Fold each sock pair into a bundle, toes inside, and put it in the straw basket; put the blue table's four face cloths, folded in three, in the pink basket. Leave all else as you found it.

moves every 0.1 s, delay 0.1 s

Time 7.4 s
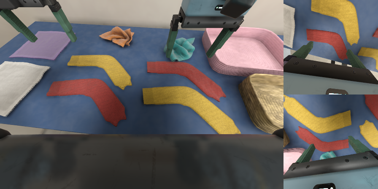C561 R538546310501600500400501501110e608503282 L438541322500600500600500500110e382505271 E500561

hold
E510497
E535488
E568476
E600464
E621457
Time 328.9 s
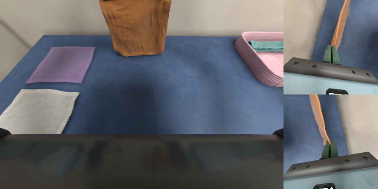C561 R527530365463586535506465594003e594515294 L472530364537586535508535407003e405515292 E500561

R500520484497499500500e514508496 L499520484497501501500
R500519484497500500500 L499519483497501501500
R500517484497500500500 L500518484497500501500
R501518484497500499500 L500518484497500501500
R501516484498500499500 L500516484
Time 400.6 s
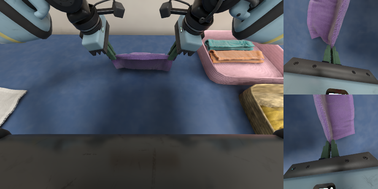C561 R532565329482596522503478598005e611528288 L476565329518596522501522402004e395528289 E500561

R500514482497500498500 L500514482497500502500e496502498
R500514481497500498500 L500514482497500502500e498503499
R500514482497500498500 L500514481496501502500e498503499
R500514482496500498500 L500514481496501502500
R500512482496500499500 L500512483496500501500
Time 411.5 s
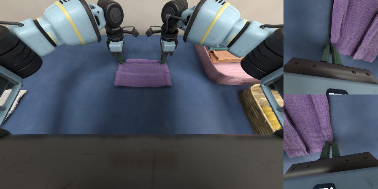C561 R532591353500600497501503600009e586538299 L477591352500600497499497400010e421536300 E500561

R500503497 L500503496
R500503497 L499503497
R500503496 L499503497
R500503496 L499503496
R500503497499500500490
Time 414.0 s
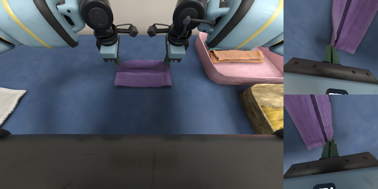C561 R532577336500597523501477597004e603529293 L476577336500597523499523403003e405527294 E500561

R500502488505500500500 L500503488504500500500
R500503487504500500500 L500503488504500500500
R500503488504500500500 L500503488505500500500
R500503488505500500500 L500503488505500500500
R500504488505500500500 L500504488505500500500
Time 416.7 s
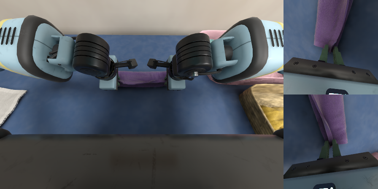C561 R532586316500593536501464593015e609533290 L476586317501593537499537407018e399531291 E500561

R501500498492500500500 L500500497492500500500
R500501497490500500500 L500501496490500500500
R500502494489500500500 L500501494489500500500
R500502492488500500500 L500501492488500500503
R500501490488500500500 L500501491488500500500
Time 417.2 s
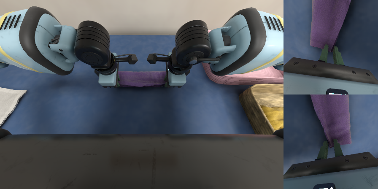C561 R532586314500598520501480598020e608533290 L476586315500598521499521402018e399531291 E500561

R500500490490500500500 L500501490489500500500
R500499489493500500500 L500500489492500501500
R500498489495500500500e500497500 L500498489495500501500
R501497487495500500500e501496499 L500497487496500500500e500496500
R501497487496500500500 L499496487496500500500
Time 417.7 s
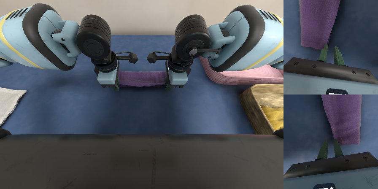C561 R532586309500600504501496600020e607534291 L476586309500600504499504400021e400532292 E500561

R500498492 L499497492
R500499497499500500500
R500500500
hold
hold
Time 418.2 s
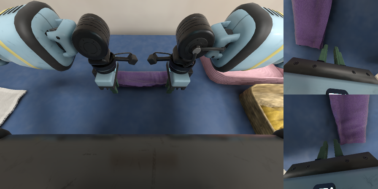C561 R532585305500600500501500600020e608533290 L476585305500600500499500400021e400531292 E500561

hold
R500495501500507501503 L500495501500493499503
R500489503499514501507 L500490503499485498506
R501487504499517501500 L499488504499482498500
R501489504499518502503 L499489504500483499503
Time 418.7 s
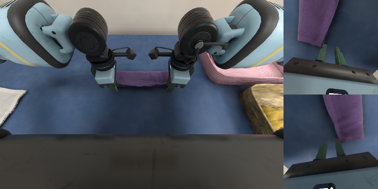C561 R532582306499600499514501599027e608532290 L476582306502600499513499401027e399530291 E500561

R501490504500518502500 L499489505500483499500
R501490505500517501503 L500490505499482499503
R500492505499517501500 L499492505499482498500
R500494505499517502503 L499494505500483498503
R501496505499517502500e502495498 L499496506500483499500e497494498
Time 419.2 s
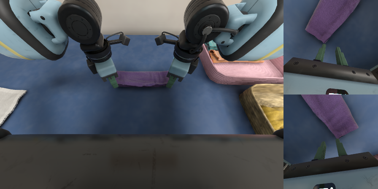C561 R533577308496600499546503589036e609530289 L476577309504600500544498410036e398528291 E500561

R501498506499517501500 L500498506499483499500
R501500506499517501500 L500500506498483499500
R500500506499518501503 L500501506498483498504
R501500506498518501500 L500500507499483498500
R501500507498517502500 L499500507499483499500
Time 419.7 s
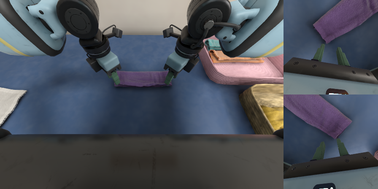C561 R533576312493600499572505569039e610529289 L475576312507600499571494429040e398527290 E500561

R501501507498517502500 L500501507498483499500
R500501507499517501504 L500501507498483498503
R500501508499517501500 L500501508498483498500
R500501508498517502500 L499501508499483499500e498499499
R501502508498517502500 L500502508499482499500e501496500
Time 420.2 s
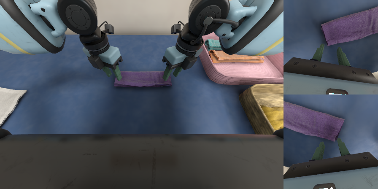C561 R533577316490600499590509543043e610530289 L475577316510599498589490456043e397528290 E500561

R501503509498517501503 L500502509498482499504
R500503510498517501500 L500503509498483498500
R499504509498517502500 L500504509498483498500
R500504510499517502500e500500500 L500504510499483498500
R501504509499516501500e500499500 L500504509499484499500
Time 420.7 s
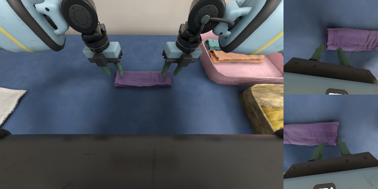C561 R533578320487599499598513512046e610531289 L475578321513599499598487487047e397528290 E500561

R500502506499510501500e500500500 L499503506499490500500
R500501502500504500503
hold
hold
hold
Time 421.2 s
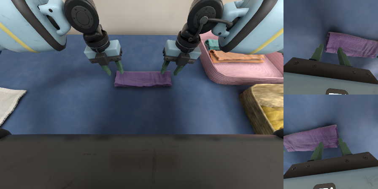C561 R534579322486599500599514499049e610531289 L475579323513599500599487499047e397529290 E500561

hold
R501506502 L500506501
R503513503 L501512502
R504515503 L501515502
R503513502 L501513502
R501512501 L500512501
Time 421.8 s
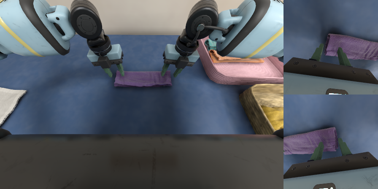C561 R535584323486599500599514499049e611533288 L475584324513599500599487499047e398531290 E500561

R500511500 L500511500
R500509500 L500510500
R500509500 L500509500
R500508500 L500508500
R500507500 L500507500
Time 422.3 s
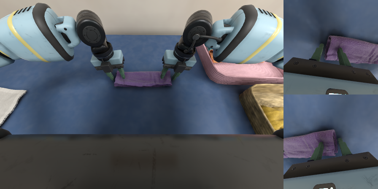C561 R535589324486599500599514499049e611536288 L475589324514599500599486499047e398534291 E500561

R500504500
L499503500
hold
R500502500 L500502500500500500500
hold
hold
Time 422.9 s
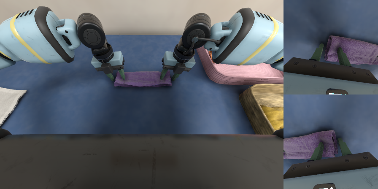C561 R535591324486599501599514499049e611537288 L475590324514599500599486499047e397535291 E500561

R500502500499500500494 L500502500500500500496
R499502500 L501503500
R498502500500500500491 L502503500499500501491
R498502500 L503502500
R498502500500500499492 L503502500500500501485
R497502500 L503502500
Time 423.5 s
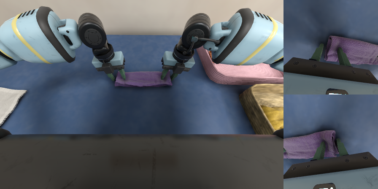C561 R534591324485599501599515499037e611537289 L476591324514599500599486499041e398535291 E500561

R498502500499500499495 L501503500500500501492
R498502500 L502503500
R498503500500500499494 L502503500499500501495
R497503500 L502503500
R498503500499500499495 L502504500500500501494
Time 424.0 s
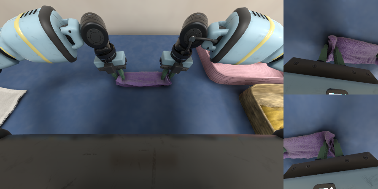C561 R532590324485599501599515499020e609537290 L478590324514599500599486499020e399535292 E500561

R498503500 L503504500
R498503500500500499493 L502504500500500500494e502497501
R497503500 L503504500e502498501
R497504500 L503504500499500501494
R497504500499500500500 L503504500
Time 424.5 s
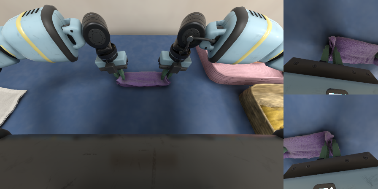C561 R531590324486599501599514500012e608537290 L479590324515599501599485499013e400534292 E500561

R497504500499500500494 L503504500500500501495
R497504500499500500494 L503504500500500500495
R497505500499500500495 L503505500
R497505500499500500495
hold
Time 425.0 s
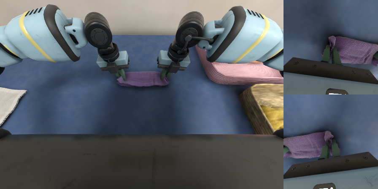C561 R530590324486599501599514499009e607537291 L481590324514599500599486500008e402534293 E500561

hold
hold
R500496500 L501495500
R500487500 L500485501
R501480501 L500479501
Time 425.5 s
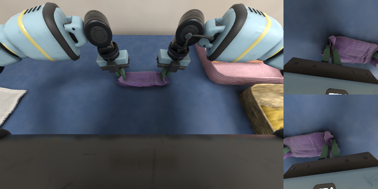C561 R530588324486599500599514499008e607536291 L481588324514599500599486500007e402534293 E500561

R501476501e499484500 L499476501
R501476501 L499476501
R501477502 L499477502
R501477503500500501500 L500478503500500499500
R501478504 L500477504
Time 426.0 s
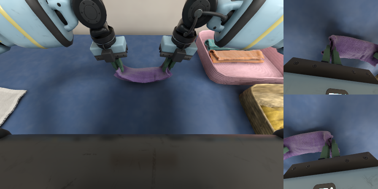C561 R530576325486599500599514499008e607529291 L480576325514599500599486500007e402528293 E500561

R500477505500500501500 L499477506e503487500
R500478506500500501500 L499478506500501499500e503488500
R501478507500500502500 L499478507e502490500
R501478508 L499478508500500499500e503489499
R500478509 L499478509
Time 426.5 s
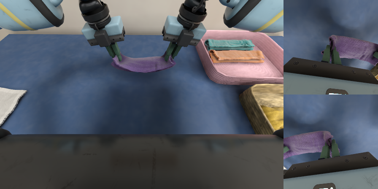C561 R530564328483599500599517499008e605524291 L480564328516599500599484499007e403523292 E500561

R500480508500500501500 L499480509500500499500
R500487505 L499487505
L500496502
hold
hold
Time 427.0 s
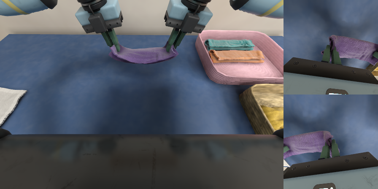C561 R530557330483598500598517499008e603521291 L480557331517598500598483499007e405519293 E500561

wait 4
B500498500
B500495500
B500492500
B500489500
B500487500
